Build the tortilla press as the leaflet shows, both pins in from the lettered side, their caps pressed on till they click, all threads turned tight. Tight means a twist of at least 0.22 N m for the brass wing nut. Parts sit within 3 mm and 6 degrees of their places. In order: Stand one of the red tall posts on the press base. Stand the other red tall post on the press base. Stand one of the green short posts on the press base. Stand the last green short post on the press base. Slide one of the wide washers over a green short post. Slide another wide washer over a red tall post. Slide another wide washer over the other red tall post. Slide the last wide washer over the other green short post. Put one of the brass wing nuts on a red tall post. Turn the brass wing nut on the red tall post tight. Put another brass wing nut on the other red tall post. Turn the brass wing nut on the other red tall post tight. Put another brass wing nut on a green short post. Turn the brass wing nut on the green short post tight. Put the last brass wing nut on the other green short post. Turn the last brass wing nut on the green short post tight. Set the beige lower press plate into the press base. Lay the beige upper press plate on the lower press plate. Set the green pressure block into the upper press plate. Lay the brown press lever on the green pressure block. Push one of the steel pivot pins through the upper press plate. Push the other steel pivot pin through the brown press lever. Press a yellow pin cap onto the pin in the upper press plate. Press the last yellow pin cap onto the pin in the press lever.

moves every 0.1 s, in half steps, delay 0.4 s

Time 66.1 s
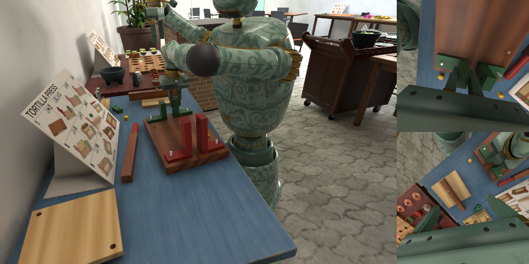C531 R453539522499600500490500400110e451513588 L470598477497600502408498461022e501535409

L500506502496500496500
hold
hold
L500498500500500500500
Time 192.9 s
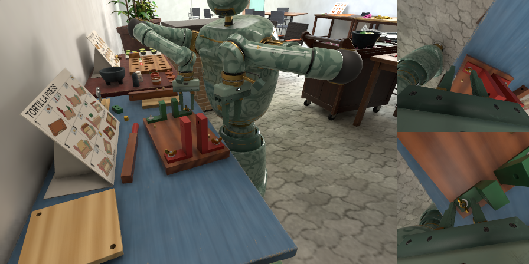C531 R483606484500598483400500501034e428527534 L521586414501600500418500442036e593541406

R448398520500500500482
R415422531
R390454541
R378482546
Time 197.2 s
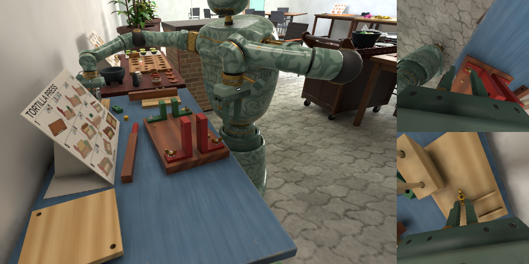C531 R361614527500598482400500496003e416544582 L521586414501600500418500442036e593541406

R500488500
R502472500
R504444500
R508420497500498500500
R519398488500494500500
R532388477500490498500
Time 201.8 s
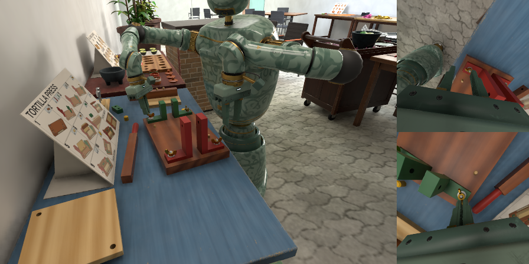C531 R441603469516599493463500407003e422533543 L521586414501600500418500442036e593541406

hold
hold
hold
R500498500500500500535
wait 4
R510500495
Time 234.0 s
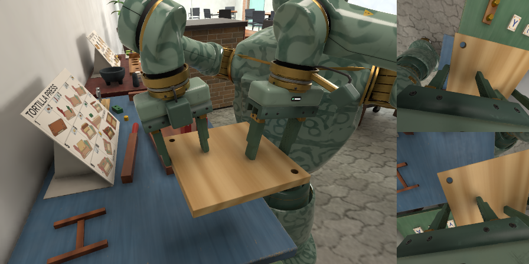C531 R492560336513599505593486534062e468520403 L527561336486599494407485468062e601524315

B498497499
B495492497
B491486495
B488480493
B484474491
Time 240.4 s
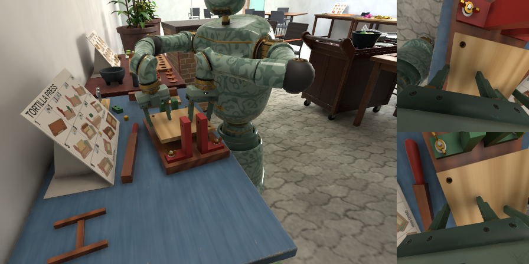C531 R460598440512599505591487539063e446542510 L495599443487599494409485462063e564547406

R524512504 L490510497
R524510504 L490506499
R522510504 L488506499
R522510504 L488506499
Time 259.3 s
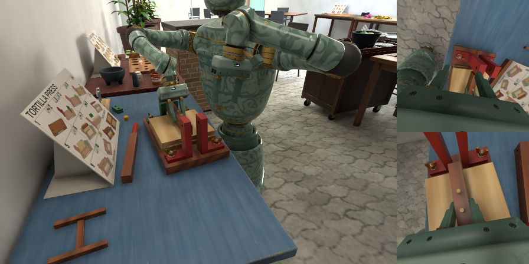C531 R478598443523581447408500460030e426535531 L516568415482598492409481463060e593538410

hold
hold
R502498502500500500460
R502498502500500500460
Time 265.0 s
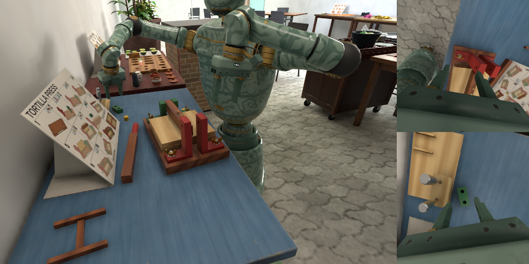C531 R394600511484597519573499568052e415527569 L515568416482598492409481463060e593538410

hold
hold
hold
hold
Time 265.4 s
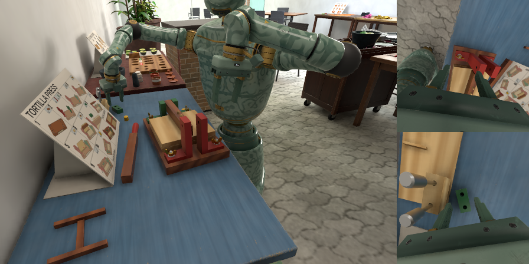C531 R394607511483597519573499568052e414532569 L516568416482598492409481463060e593538410

hold
R500512502
R500526502498500502500
R500534502
R500534502
R500530502
R502524500
R502514500500498502500
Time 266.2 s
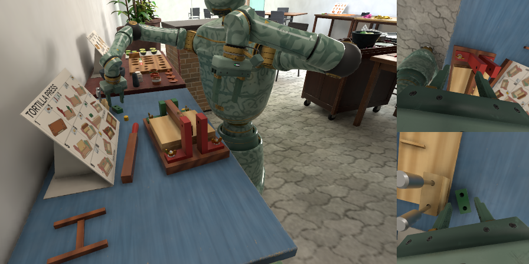C531 R394610511483597519573500568052e413534569 L516568416482598492409481463060e593538410

hold
R500500502500500500500
R500498502
R502498500500500500460
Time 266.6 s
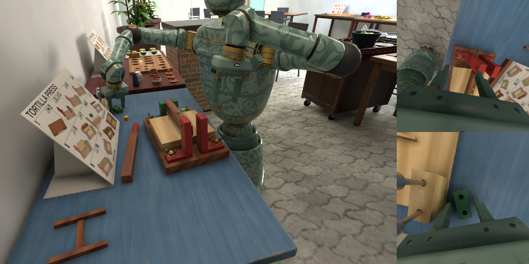C531 R394616511483597518573500568052e413537568 L516568416482598492409481463060e593538410

R502498500500500500460
R500498500500500500466
hold
hold
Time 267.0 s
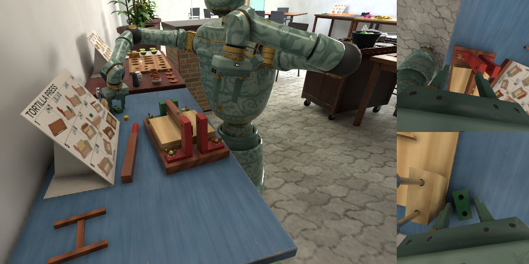C531 R393617511482597518573501568052e413538568 L516568416482598492409481463060e593538410

hold
R502488500e502488498
R502474500
R502448498
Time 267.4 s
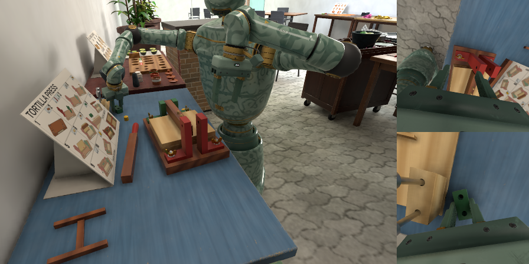C531 R393617511482597518573501568029e413538568 L516568416482598492409481463060e593538410

R506426495500498500500
R520406482500484500500
R537400469500466500500
R558414451500446500500
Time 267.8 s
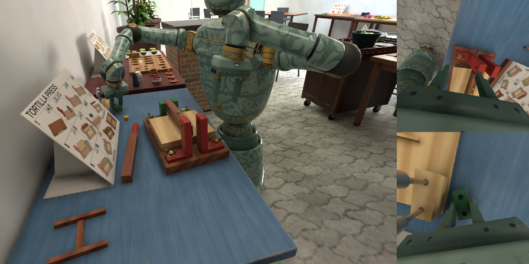C531 R394613511482597518573501568029e413536568 L516568416482598492409481463060e593538410

R574436436502432500500
R578460428502424500500
R578478430500422498500
R576490434500422498500
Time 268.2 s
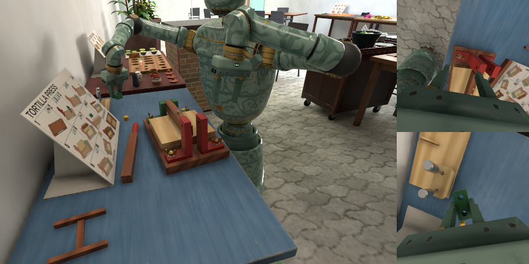C531 R399594506479597514560501580029e415526569 L516568416482598492409481463060e593538410

R573494438498422500500e513488463
R571494438498422500500
R571492440500422498500
R569494440500420498500
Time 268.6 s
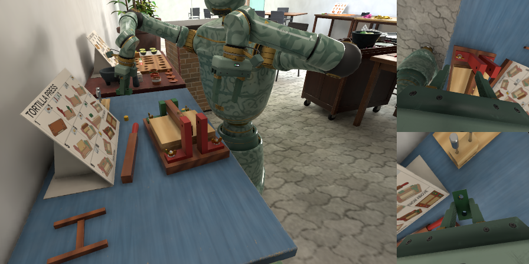C531 R415587492474597503510500600029e419519562 L516568415482598492409481463060e593538410

R569494442498420498500
R571492442498422500500
R573490442498422500500
R575492440500422498500
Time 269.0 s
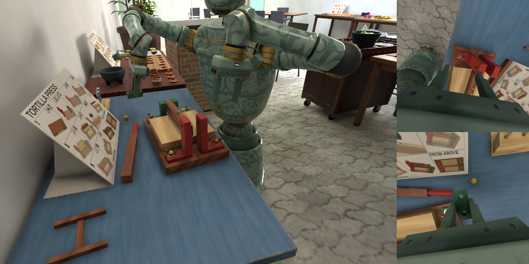C531 R430586479477597489454499589029e421517554 L516568416482598492409481463060e593538410

R577492438500422498500
R580490436498422498500
R586488433498422498500
R592486430498424500500
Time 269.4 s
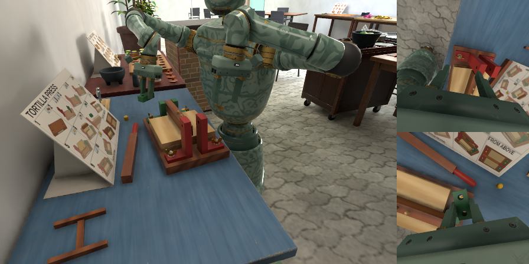C531 R445584467486597478413499549029e424518546 L516568416482598492409481463060e593538410

R594488428498430500500
R584498437500446498500
R564506451500466498500
R534516473498484500500
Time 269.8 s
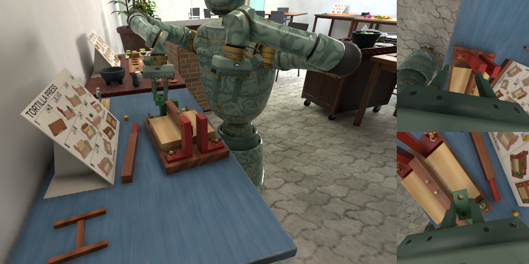C531 R463582454501597475400499495029e430520534 L516568416482598492409481463060e593538410

R511522491
R500516500
hold
hold
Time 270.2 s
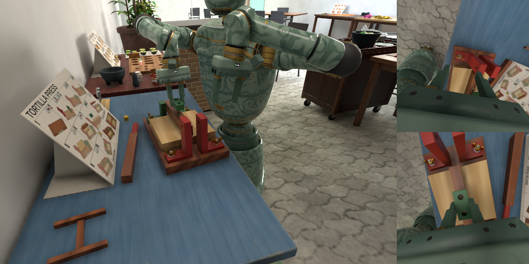C531 R478582442509597477408500461029e440523520 L516568415482598492409481463060e593538410

hold
hold
hold
hold
hold
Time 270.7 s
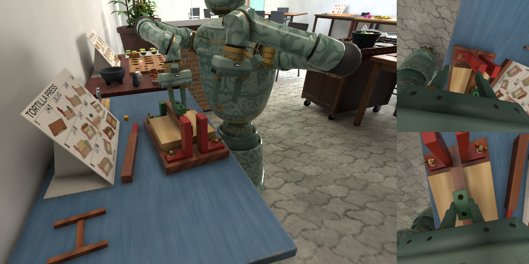C531 R479585441510597477408499460029e441525518 L516568415482598492409481463060e594538410

hold
hold
R498498500
hold
hold
R502500502
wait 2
R502502502
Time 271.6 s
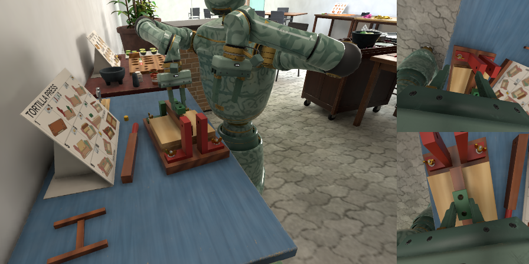C531 R478585441510597477408500460029e441525518 L516568415482598492409481463060e594538410

R502504502
R500508500
R500508500
R500508502
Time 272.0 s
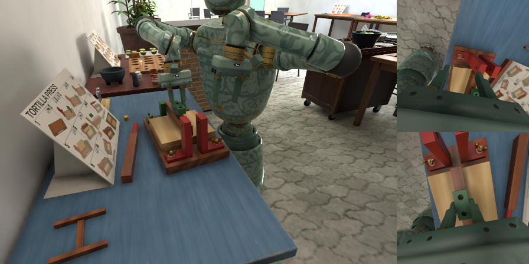C531 R479585441510597477408499460029e441525518 L516568415482598492409481463060e594538410

R502508502
R502510502
R500510500
R500508500
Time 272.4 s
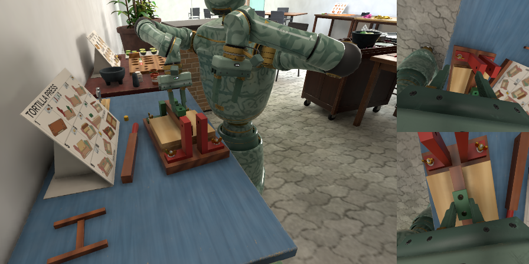C531 R479587441510597477408499460029e441526518 L516568415482598492409481463060e594538410

R500508500
R500508502
R500506502
hold
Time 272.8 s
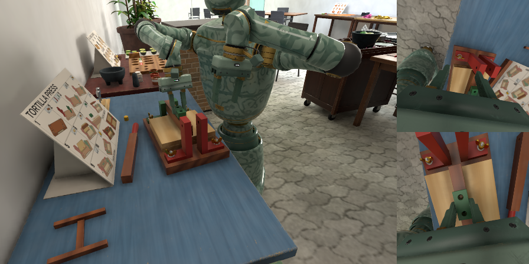C531 R479589441510597477408500460029e440527518 L516568415482598492409481463060e594538410

hold
R500498500500500500500
hold
hold
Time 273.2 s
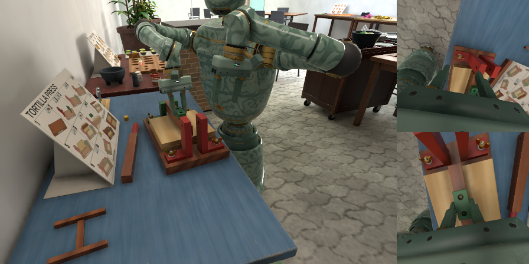C531 R479590441510597476408500460029e440528518 L516568416482598492409481463060e594538410

hold
R500500500500500500517
hold
hold
R502498502
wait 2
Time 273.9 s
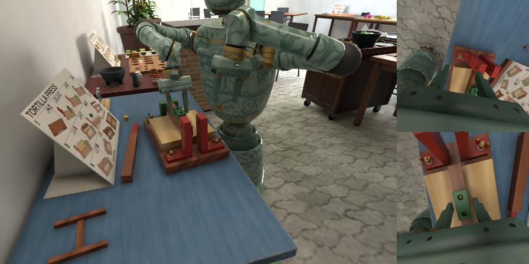C531 R479590441510597476408500460046e440528518 L516568416482598492409481463060e594538410

hold
R500490502
R500476502
R498452500
R491438493498500498500
R456456472494506498500
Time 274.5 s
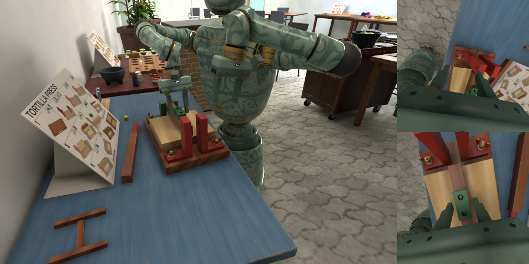C531 R479590441510597476408500460046e440528518 L516568415482598492409481463060e594538410

R420488451488512495504
R397510437484516495500
R393518433480520494500
R393520433478520496500
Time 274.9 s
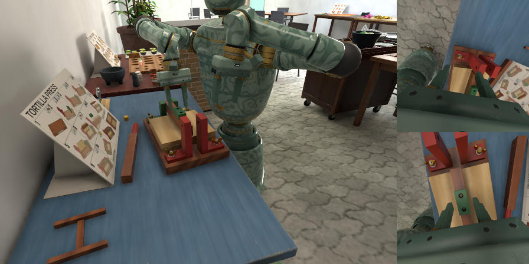C531 R478582441511596476408500460046e440524519 L516568415482598492409481463060e594538410

R395526435478520496500
R405546442482518496500
R422570451484514499500
R450580470490508501500
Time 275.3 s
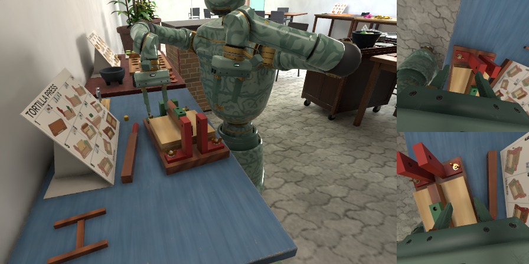C531 R459582428511593465405501470050e438530519 L515568415482598492409481463060e593538410

R477576486
R492556495
R498536500
R500518502
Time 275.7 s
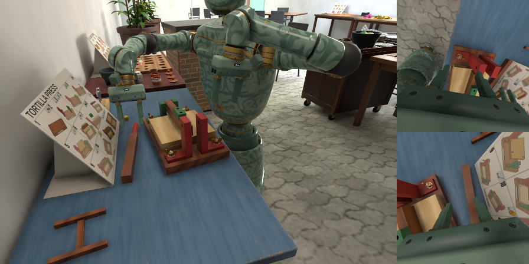C531 R439591416510587452402501482050e440542514 L516568415482598492409481463060e594538410

hold
hold
hold
hold
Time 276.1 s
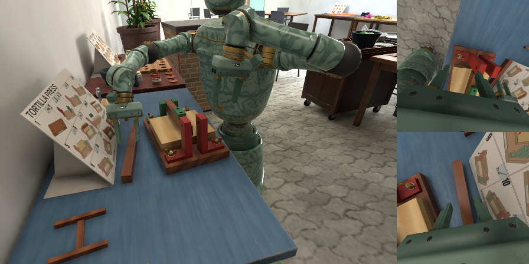C531 R436603414509587451401500483050e441550513 L516568415482598492409481463060e594538410

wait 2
R502516500
R502532498
R500542498500502502500
R500540500
R502538502
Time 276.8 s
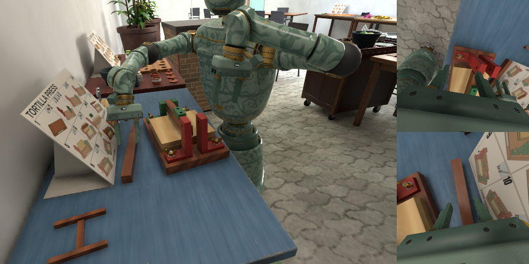C531 R436604414508586450401500483050e441550513 L516568415482598492409481463060e594538410

R500532500
R500518500
R500504500
R500498502
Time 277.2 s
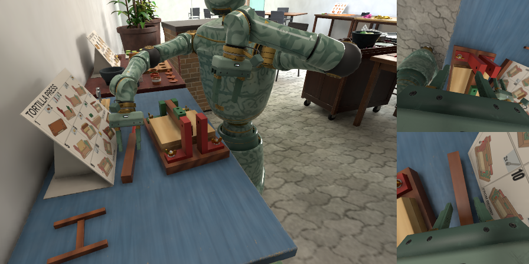C531 R436612414507587451401499484050e443555512 L516568415482598492409481463060e594538410

R500500502500500500460
R500500502500500500460
R502498500500500500462
hold
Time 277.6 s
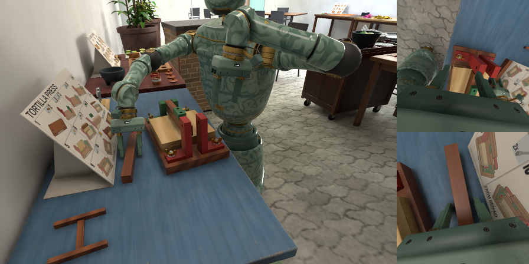C531 R436616413507586450401499484050e444557511 L516568415482598492409481463060e594538410

hold
hold
R500488502
R500476500
R500454500
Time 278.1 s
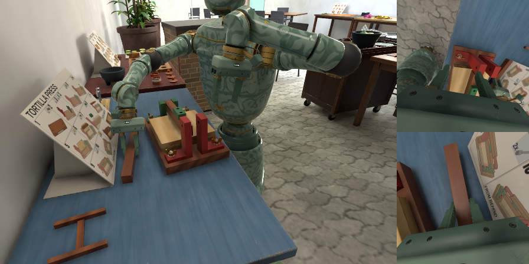C531 R436616413507586450401499484030e444558511 L516568415482598492409481463060e594538410

R502434500
R500412502
R502396502
R506388504500496500500
R513388507500492498500
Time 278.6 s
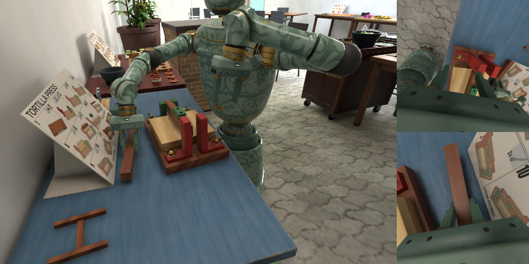C531 R436612413507586450401499484030e443555512 L516568415482598492409481463060e594538410

R533398517500490498500
R556412527500488500500
R581438537500486500500
R595462544500484498500
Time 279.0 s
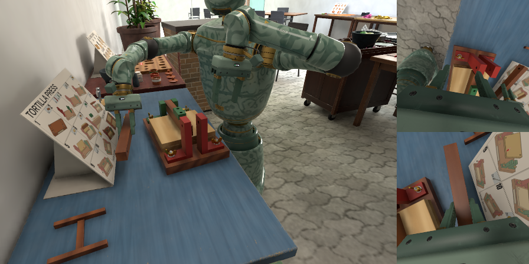C531 R437592414507587450401499483030e441543513 L516568415482598492409481463060e594538410

R602478547500482498500
R602484549502482498500
R604484547502486500500
R601486545500488500500
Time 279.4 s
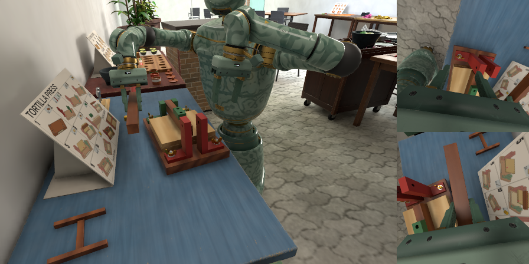C531 R447574419511587451403499475030e438532518 L516568415482598492409481463060e594538410

R583496537500490498500
R562508529
R535516515
R514518505500498500500
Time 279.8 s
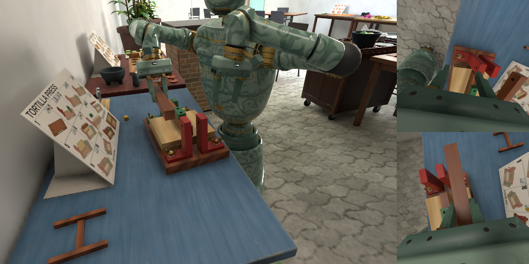C531 R468571429517587453406499465030e435526523 L516568415482598492409481463060e594538410

R502512502
R500504502
hold
hold
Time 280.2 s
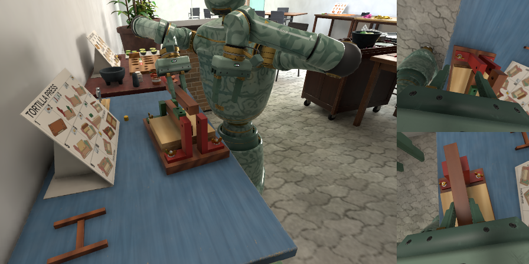C531 R481572435519587454408500461030e436525523 L516568415482598492409481463060e593538410

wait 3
R502500502502500498500
R504502502505502492500
R504504502507502487500
R502504502507500485500
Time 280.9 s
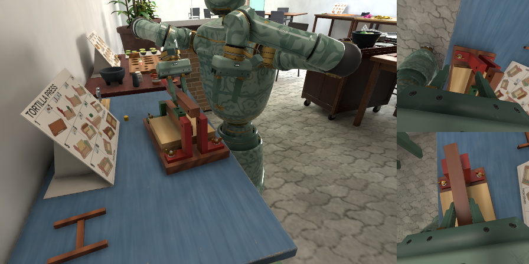C531 R481574435520587454408500460030e435526523 L516568415482598492409481463060e594538410

R500506502505500488500
R500506502502500494500
R500504500
R496502500
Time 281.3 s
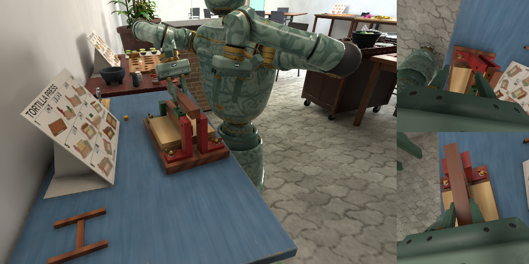C531 R482575435525587457408507461030e435527523 L516568415482598492409481463060e594538410

R496502500
R498502500498500504500
R500504502497500508500
R502506502495502512500
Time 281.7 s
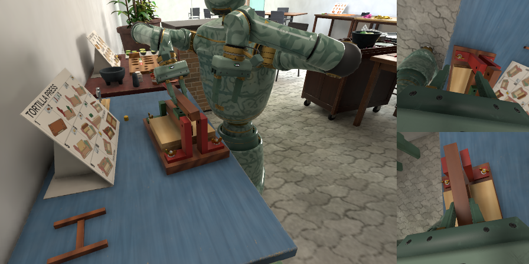C531 R482576435529586459409512461030e434530523 L516568415482598492409481463060e594538410

R504508502495500512500
R502508502495500510500
R502508502497500508500
R502510502498500506500
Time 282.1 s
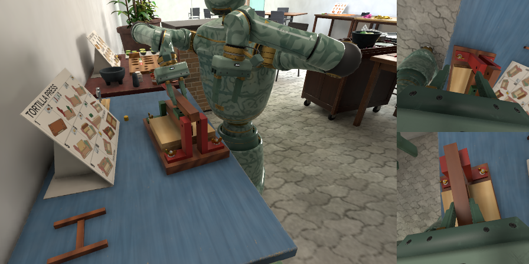C531 R481577435526587458408508461030e434530523 L516568415482598492409481463060e594538410

R502510502
R502510502
R500508502
R500508500
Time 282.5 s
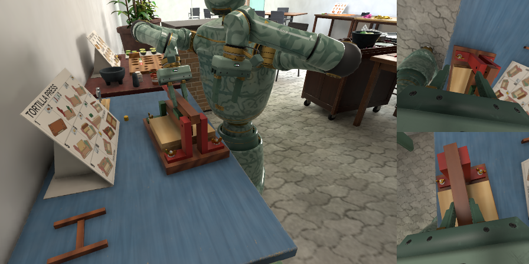C531 R482579435520587455408500461030e435528522 L516568415482598492409481463060e593538410

R500508500
R502508502
R502508502
R500510502
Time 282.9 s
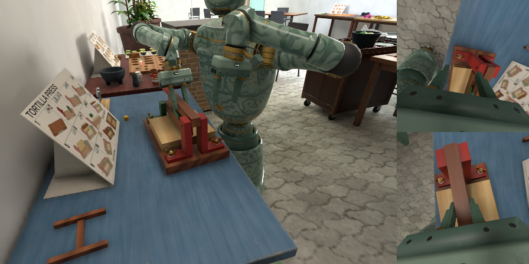C531 R482582435519587454408500461030e435529522 L516568415482598492409481463060e593538410

R500508502
R500504502
hold
hold
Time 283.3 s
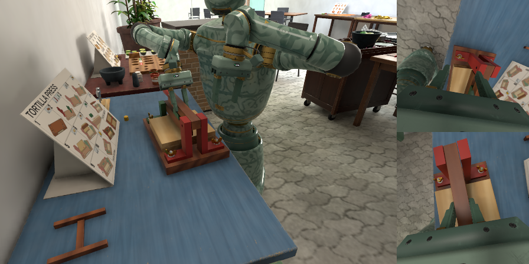C531 R482584435519587454408500461030e435531522 L516568415482598492409481463060e594538410

R500498502
hold
hold
hold
R500500500500500500516
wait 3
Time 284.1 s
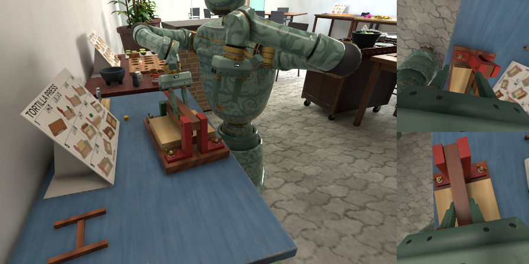C531 R482585435519587454408500461030e434531522 L516568415482598492409481463060e594538410

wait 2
R502490502
R500476502
R500452502
R497434512502498500500
R484436547504486502500
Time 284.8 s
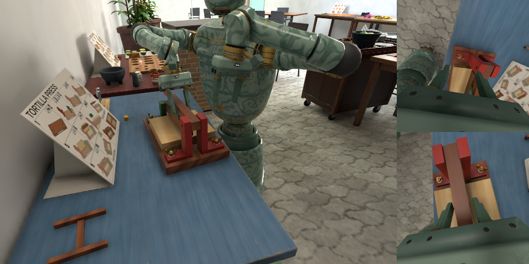C531 R482585435519587454408500461046e434531522 L516568415482598492409481463060e594538410

R471450584508474505500
R461464609511466507500
R458472619515458509500
R458476623517452511500
